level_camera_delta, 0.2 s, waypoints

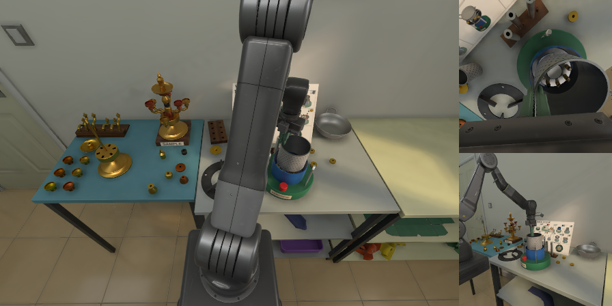R 211 583 586, 0 100 0, 81 0 -59, 3. Base. Head 0 48. Camera 1575, 0 74 67, 100 0 0

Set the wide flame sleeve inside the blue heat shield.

R500524500500500500498 B500500500
